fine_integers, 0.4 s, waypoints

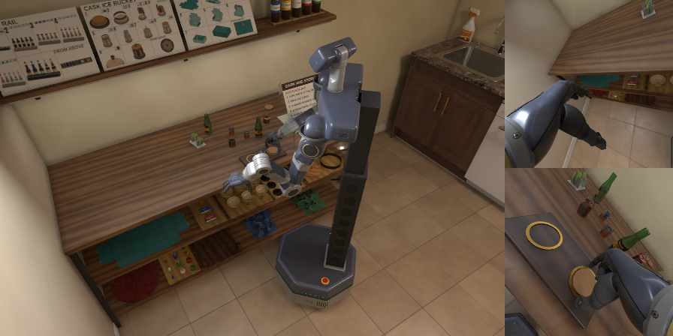R 343 -207 33, 0 0 -100, 91 -43 0, 49, tips 15 3 125, 15 90 125, 6 44 74, -10 41 65, -22 40 57. L 380 312 193, 0 -4 -100, -100 4 -1, 96, tips 15 12 123, 21 -106 124, 4 -106 125, -13 -107 122, -28 -104 102. Base. Camera -5 1363 1328, 22 -71 -67, -96 -27 -3
34337,-20695,3280,26509,16831,-51,4884,1484,308,12466,1502,9030,12546,625,4355,7377,-1016,4071,6494,-2155,3960,5743,37999,31170,19324,21603,-22458,513,9600,1506,1201,12308,2109,-10567,12423,401,-10621,12530,-1254,-10689,12155,-2814,-10438,10222,0,0,0

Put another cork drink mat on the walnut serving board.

34273,-20659,5422,26568,16656,46,4878,1469,344,12468,1509,9079,12537,627,4314,7340,-1021,4071,6529,-2187,3969,5881,37972,31189,19323,21637,-22446,495,9600,1506,1201,12308,2110,-10567,12423,401,-10621,12530,-1254,-10689,12155,-2814,-10438,10222,1,19,1
